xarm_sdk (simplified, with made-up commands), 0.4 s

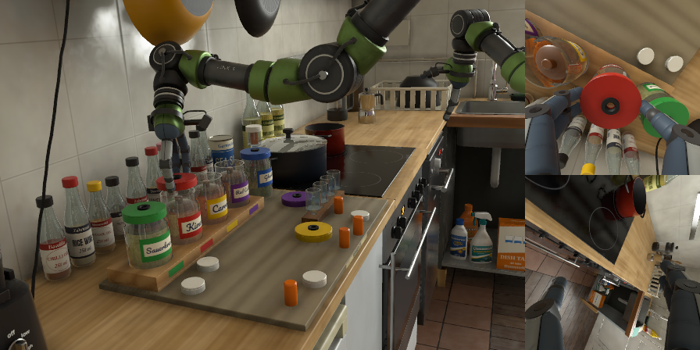R 351 -423 230, 61 -45 -65, 53 -38 76, 126, tips 0 -75 146, 12 74 147, -12 74 147. L 629 394 168, 0 0 -100, -52 86 0, 74, tips 0 44 145, 12 -47 147, -12 -47 147. Base. Camera -113 1100 460, 57 -77 -28, -81 -58 -6
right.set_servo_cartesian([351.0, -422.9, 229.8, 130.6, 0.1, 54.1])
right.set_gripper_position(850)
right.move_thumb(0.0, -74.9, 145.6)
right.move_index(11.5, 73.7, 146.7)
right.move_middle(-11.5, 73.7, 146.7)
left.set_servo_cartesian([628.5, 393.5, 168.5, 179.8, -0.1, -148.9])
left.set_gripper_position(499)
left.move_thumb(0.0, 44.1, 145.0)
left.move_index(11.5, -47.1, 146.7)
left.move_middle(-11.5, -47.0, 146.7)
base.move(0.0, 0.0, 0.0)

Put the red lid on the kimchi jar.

right.set_servo_cartesian([351.8, -422.8, 229.5, 130.6, 0.1, 54.2])
right.move_index(11.5, 73.6, 146.7)
right.move_middle(-11.5, 73.6, 146.8)
left.set_servo_cartesian([628.4, 393.5, 164.0, 179.8, 0.0, -149.0])
left.set_gripper_position(400)
left.move_thumb(0.0, 21.4, 141.8)
left.move_index(11.5, -27.2, 144.8)
left.move_middle(-11.5, -27.0, 144.7)
